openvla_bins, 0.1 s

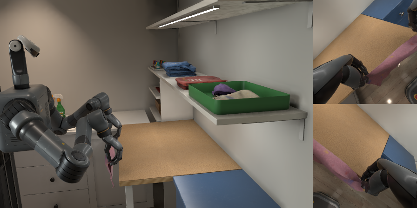R -217 270 1358, -25 95 17, 96 22 19, 0, tips 17 44 121, 24 57 124, 6 57 124, -13 52 121. L -251 190 1596, -26 95 20, -96 -24 -10, 0, tips 18 -47 121, 25 -63 123, 6 -55 126, -13 -56 121. Base. Camera 1463, -4 -97 -22

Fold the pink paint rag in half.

129 129 128 128 128 128 0 128 128 128 128 128 128 128 128 128 128 128 128 129 129 128 128 127 128 0 128 128 128 128 128 128 128 128 128 128 128 128 128 128 128
